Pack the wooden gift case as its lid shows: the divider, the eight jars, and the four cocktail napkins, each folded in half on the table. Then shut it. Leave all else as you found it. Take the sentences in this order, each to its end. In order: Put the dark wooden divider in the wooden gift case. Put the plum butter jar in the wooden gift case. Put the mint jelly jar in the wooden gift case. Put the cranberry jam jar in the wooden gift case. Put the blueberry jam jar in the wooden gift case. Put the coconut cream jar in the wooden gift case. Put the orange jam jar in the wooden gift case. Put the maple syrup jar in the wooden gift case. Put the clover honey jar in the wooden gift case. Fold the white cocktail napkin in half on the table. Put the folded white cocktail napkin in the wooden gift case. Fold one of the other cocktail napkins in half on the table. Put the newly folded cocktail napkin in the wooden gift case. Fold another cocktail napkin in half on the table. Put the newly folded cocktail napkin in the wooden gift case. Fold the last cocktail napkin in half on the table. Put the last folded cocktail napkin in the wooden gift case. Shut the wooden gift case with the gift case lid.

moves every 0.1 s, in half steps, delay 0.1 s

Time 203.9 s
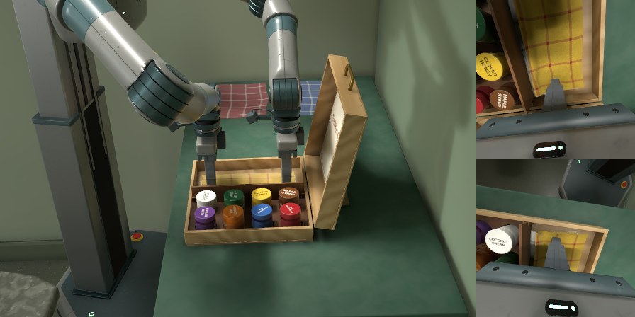C532 R471737595499600500501500600000e457629522 L520737595500600500500500600000e513632672

R499478496 L498476499
R500468500 L498468501
R499466502 L499466502
R499476502 L499476504
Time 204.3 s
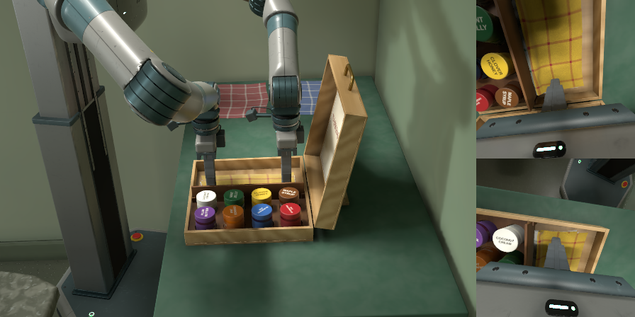C532 R471734594500600500501500600000e456627521 L520734594500600500501500600000e513630672

Re506486500
R499496502
hold
L498498501
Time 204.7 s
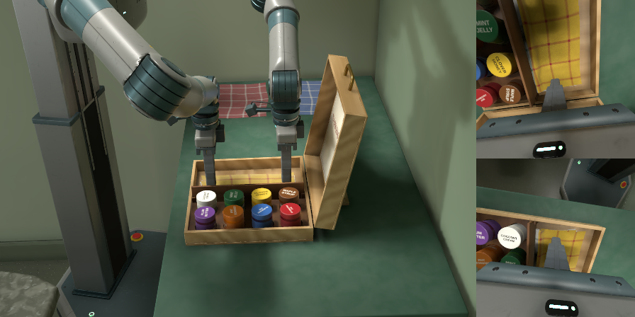C532 R471731594500600500501500600000e456625520 L520731595500600500501500600000e514628672

R497496505500500500510 L497494503500502500510
R496484516500508500509 L496482516500508500509
R495470528500514500515 L494470529500516500512
R494460539500520500500 L494460539500520500500e528462534
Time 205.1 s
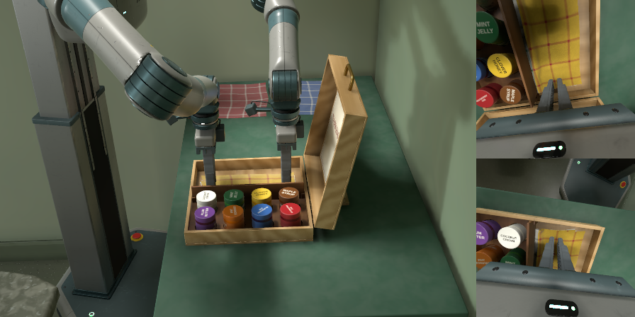C532 R471730594500600500502500600008e457625521 L520730595500600500502500600008e515628673

R496458545500522500508 L494458545500522500508e530460539
R494468562500528500500 L494466562501528502500
R495478578500534500508 L497478580501532504508
R495486593500536500500 L499486594501536504500
